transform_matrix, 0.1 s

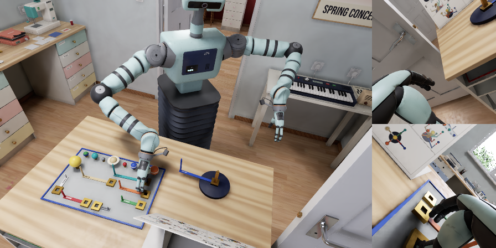R 484 -419 26, 13 -9 -99, 78 -60 16, 43, tips 13 12 104, 20 67 105, 5 67 105. L 472 263 113, 0 0 -100, -96 29 0, 81, tips 13 10 103, 20 -89 104, 5 -90 105. Base. Camera 1042 -514 888, -67 33 -67, 38 92 7
right matrix: 0.609 0.783 0.128 0.484 0.793 -0.602 -0.092 -0.419 0.005 0.158 -0.987 0.026; gripper: 0.043; thumb: 0.013 0.012 0.104; index: 0.020 0.067 0.105; middle: 0.005 0.067 0.105
left matrix: -0.294 -0.956 -0.002 0.472 -0.956 0.294 0.001 0.263 -0.001 0.002 -1.000 0.113; gripper: 0.081; thumb: 0.013 0.010 0.103; index: 0.020 -0.089 0.104; middle: 0.005 -0.090 0.105
base: 0.000 0.000 0.000

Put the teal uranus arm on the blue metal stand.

right matrix: 0.609 0.784 0.121 0.483 0.793 -0.603 -0.082 -0.418 0.009 0.146 -0.989 0.032; thumb: 0.013 0.011 0.104
left matrix: -0.294 -0.956 -0.002 0.472 -0.956 0.294 0.002 0.263 -0.001 0.002 -1.000 0.113
